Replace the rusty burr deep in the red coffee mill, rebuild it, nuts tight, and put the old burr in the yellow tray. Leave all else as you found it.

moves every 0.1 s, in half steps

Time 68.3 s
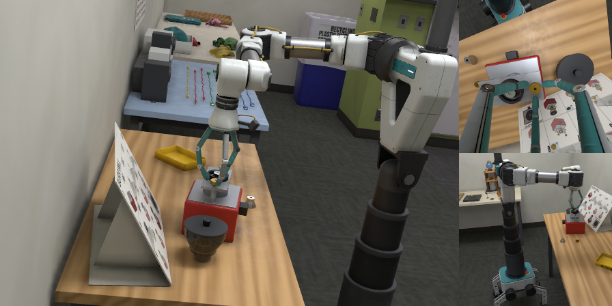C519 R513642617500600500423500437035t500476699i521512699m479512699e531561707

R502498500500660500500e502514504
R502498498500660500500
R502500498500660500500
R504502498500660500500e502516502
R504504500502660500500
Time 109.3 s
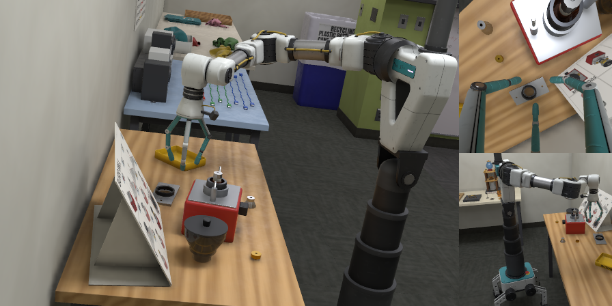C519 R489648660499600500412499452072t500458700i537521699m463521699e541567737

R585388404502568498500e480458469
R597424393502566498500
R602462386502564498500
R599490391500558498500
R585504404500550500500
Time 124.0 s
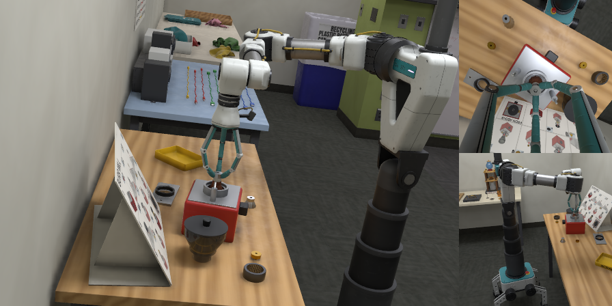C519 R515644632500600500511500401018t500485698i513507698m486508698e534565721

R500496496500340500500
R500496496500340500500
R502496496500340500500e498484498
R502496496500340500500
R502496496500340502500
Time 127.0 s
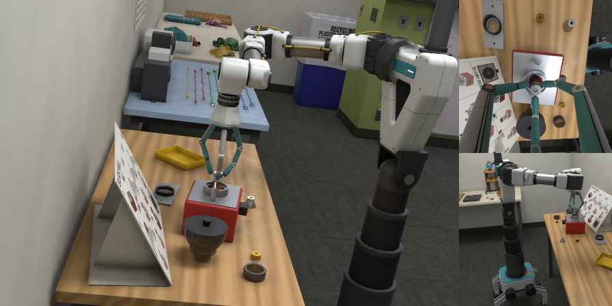C519 R514644632500600500582500443033t500477699i519511699m480512699e534562721

R502498498502660500500
R504498498502660500500e502512504
R504498498502660500500
R502496498500660502500
R502498498500660502500e502512504
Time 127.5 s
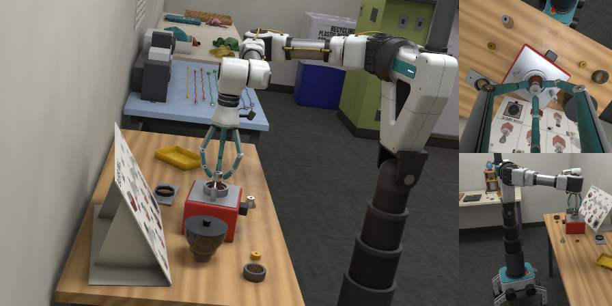C519 R514644632500600500489500401034t500477699i520512699m480512699e534565721

R502498500500660502500
R504498500500660500500
R504498500500660500500e504516506
R502498498500660500500
R502498498500660500500
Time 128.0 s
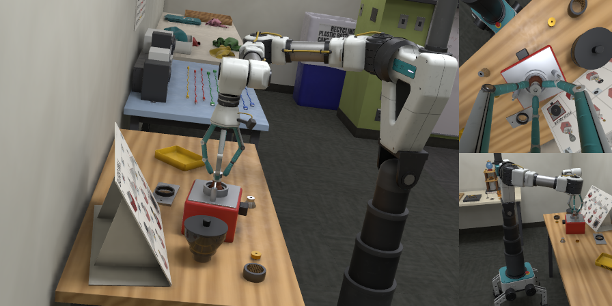C519 R514644632500600500407500463034t500477699i520512699m480512699e535568721

R502498498500660500500e502512500
R502498500500660502500
R502496500500660502500
R504498498500660502500
R504498498500634500500
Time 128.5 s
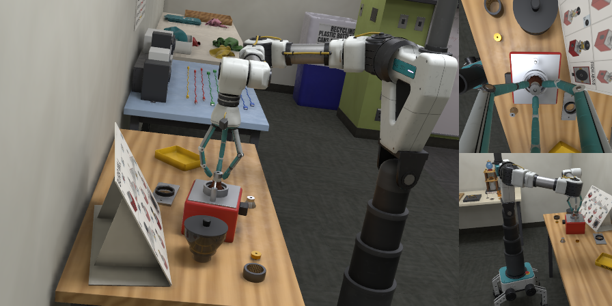C519 R514644632500600500423500564034t500477699i520512699m480512699e535571721

R504498498500588500500
Re500498502
hold
hold
hold
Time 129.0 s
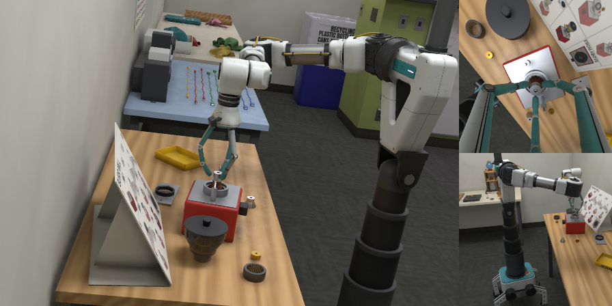C519 R514644632500600500444500583034t500477699i520512699m480512699e535571721

hold
Rt500504500i496498500m503498500
hold
Rt500504500i496498500m503498500
Rt500504500i496497500m503498500
Rt500504500i496497500m503498500
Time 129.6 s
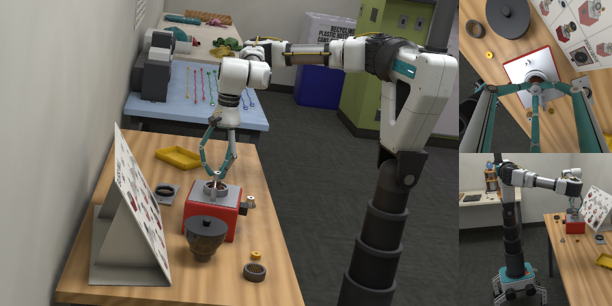C519 R514644632500600500444500583023t500483699i515509700m484509699e535571721

Rt500504500i496497500m503498500
Rt500503499i495497498m504498499
Rt500509497i487493495m512494496
Rt500515494i480488491m519489492
Rt500516494i479488491m520489492
R502498500500474500500
R502498500500428500500
R502496500500384500500t500514495i480487491
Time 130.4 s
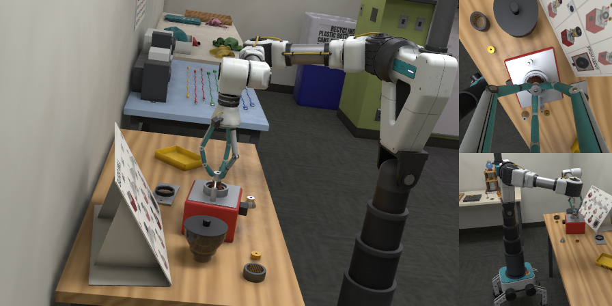C519 R514644632500600500429500570019t500485699i513509699m485507699e535571721

R502496500500356500500m520491492
R502496500500346500500e498482502
R502496500500342500500
R502496498500340500500
R502496498500338500500e498482504
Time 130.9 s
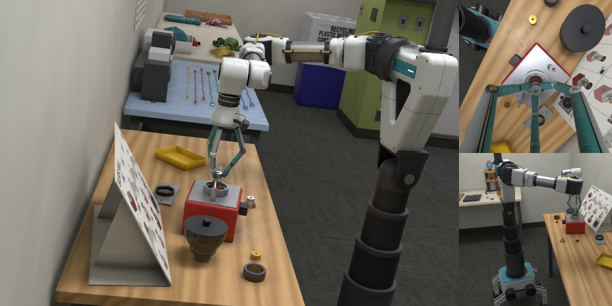C519 R515644632500600500403500475019t500485699i513508699m485507699e535569721

R502496498500338500500m520492493
R502496498500338500500
R502496498500338500500e498484502
R502496498500338500500
R502496498500338500500
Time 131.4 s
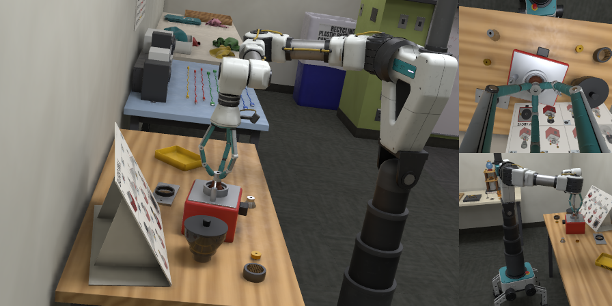C519 R514644632500600500478500403019t500484699i514508699m485508699e534565721

R502496498500340500500e498484500
R502496498500340500500
R502496498500340500500
R502496498500338500500i481486491m520493492e498484498
R502496498500338500500
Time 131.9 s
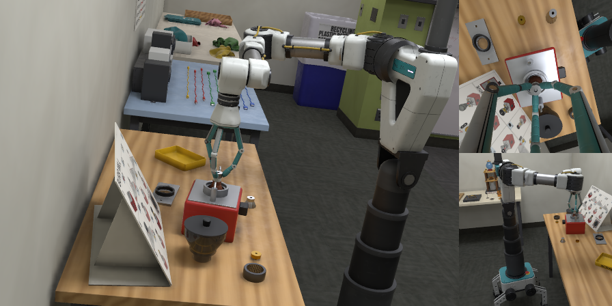C519 R514644632500600500575500434019t500485698i514508699m486508698e534563721

R504496498500338500500
R504496498500338500500
R504496498500338500500e500488504
R504496498500338500500
R504496498500340500500
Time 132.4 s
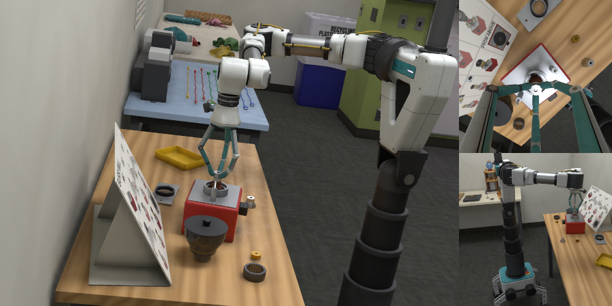C519 R514644632500600500593499536019t500485698i515507699m486509698e534560721

R504496500500340500500i479488491m519491493e500488502
R502496500500364500500
R502496500500410500500
hold
hold
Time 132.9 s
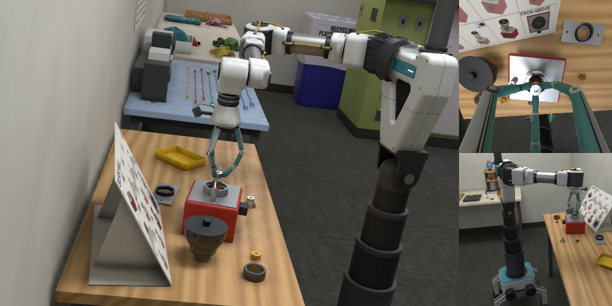C519 R514644632500600501548499588019t500485698i514508699m486508699e533559720

hold
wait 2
R502496500500502500500t500507498i489493496m510496497
R502496500500504500500t500501500i500500501m501500500
R502498500500506500500t500499500i501500500m499500500
R502498500500514502500t500499500i501501500m499501500
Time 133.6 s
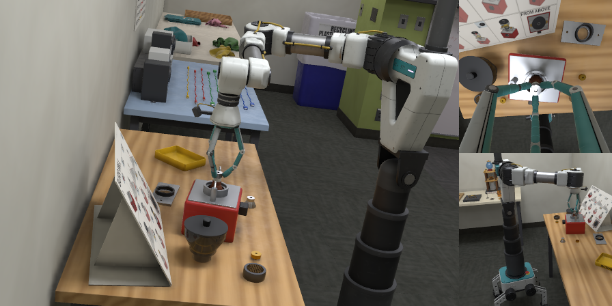C519 R514644632500600500549499587023t500483699i515509700m484509699e534559720

R502498500500552502500t500498499i502501499m499501499
R504498500500596502500t500498500m498501500e503506508
R502498500500632500500t500497500i503502500m497501500
R502498498500650500500m499501500
R502498498500658500500t500498500i503502500m499501500e502512504
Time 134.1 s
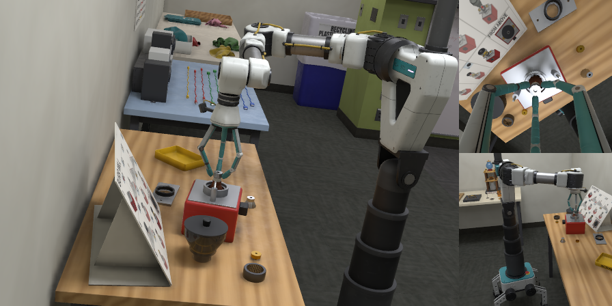C519 R514644632500600500593500536030t500479699i518511699m481511699e534560721

R504498498500660500500t500498500i502501500m499501500
R504498500500660500500e502510506
R504498500500660500500
R502498498500660500500
R502498498500660500500e500508498
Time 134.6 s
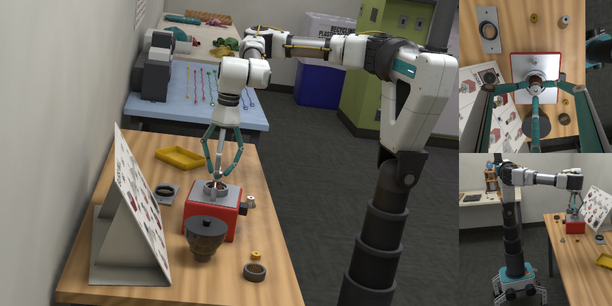C519 R514644632500600500576500435033t500477699i520512699m480511699e534562721

R502498498502660500500
R502498498502660500500
R504498498500660500500
R504498498500660502500
R502496500500660502500e502510502
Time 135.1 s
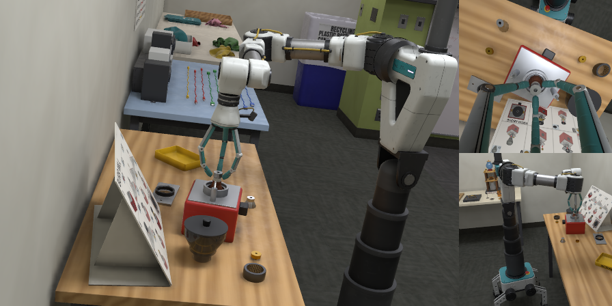C519 R514644632500600500478500402033t500477699i520512699m480511699e534565721

R502498500500660500500
R502498498500660500500
R504498498500660500500
R502498498500660500500e502512500
R504498498500660500500
